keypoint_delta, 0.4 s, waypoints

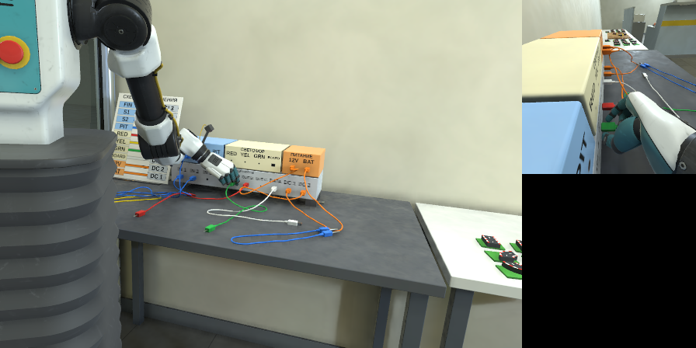R -85 332 1285, 34 80 50, 83 0 -56, 11, tips 10 29 124, 15 65 126, 7 45 63, -10 42 56, -22 42 52. Base. Camera 395, 1 23 97, 100 -6 0

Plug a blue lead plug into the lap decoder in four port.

R497487490494500503504500497t507495501i500504500m499498509r500499506l501497507 B500500500
